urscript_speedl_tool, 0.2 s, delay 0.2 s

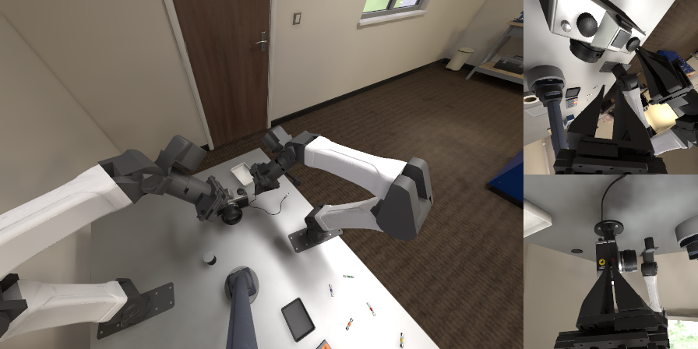R -13 517 343, -70 68 -21, 36 8 -93, 5. L -100 442 266, 66 75 3, 58 -54 61, 20. Camera 640, 0 77 63, 100 0 0

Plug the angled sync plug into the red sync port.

speedl(in_tool([-0.002, 0.001, 0.031, -0.03, 0.00, -0.03]), a=5) # right
rq_move(255) # right
speedl(in_tool([0.000, 0.000, 0.000, 0.00, 0.00, 0.00]), a=5) # left
rq_move(186) # left
